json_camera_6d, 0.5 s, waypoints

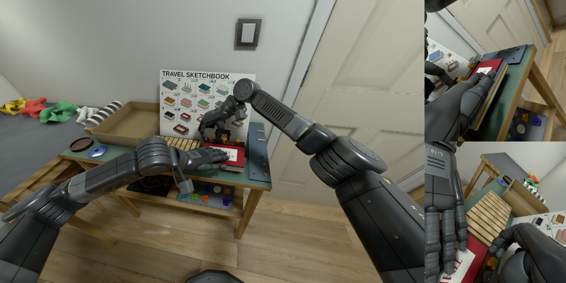R -3 -17 575, -4 73 69, -99 -11 6, 30, tips 14 24 124, 24 69 125, 6 69 125, -10 40 66, -22 39 60. L -25 119 500, 10 67 74, -77 52 -37, 30, tips 56 -104 75, 27 -143 96, 4 -154 102, -18 -145 98, -40 -123 85. Base. Head 4 33. Camera 1259, -1 -73 -68
{"right": {"position": [-0.003, -0.017, 0.575], "rotation": [-0.120, 0.677, -0.726, -0.992, -0.113, 0.059], "gripper": 0.030, "thumb": [0.014, 0.024, 0.124], "index": [0.024, 0.069, 0.125], "middle": [0.006, 0.069, 0.125], "ring": [-0.010, 0.040, 0.066], "little": [-0.022, 0.039, 0.060]}, "left": {"position": [-0.025, 0.119, 0.500], "rotation": [0.626, 0.534, -0.568, -0.773, 0.517, -0.367], "gripper": 0.030, "thumb": [0.056, -0.104, 0.075], "index": [0.027, -0.143, 0.096], "middle": [0.004, -0.154, 0.102], "ring": [-0.018, -0.145, 0.098], "little": [-0.040, -0.123, 0.085]}, "base": [0.000, 0.000, 0.000], "head": [0.068, 0.571]}

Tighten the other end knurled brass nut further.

{"right": {"position": [-0.002, -0.017, 0.577], "rotation": [-0.120, 0.677, -0.727, -0.992, -0.112, 0.059], "gripper": 0.018, "thumb": [0.015, 0.031, 0.124], "index": [0.023, 0.064, 0.125], "middle": [0.006, 0.063, 0.125], "ring": [-0.010, 0.040, 0.067], "little": [-0.021, 0.039, 0.060]}, "left": {"position": [-0.027, 0.127, 0.506], "rotation": [0.628, 0.526, -0.574, -0.777, 0.472, -0.417], "gripper": 0.015, "thumb": [0.056, -0.104, 0.075], "index": [0.027, -0.143, 0.097], "middle": [0.005, -0.133, 0.120], "ring": [-0.018, -0.144, 0.098], "little": [-0.040, -0.122, 0.086]}, "base": [0.000, 0.000, 0.000], "head": [0.068, 0.572]}
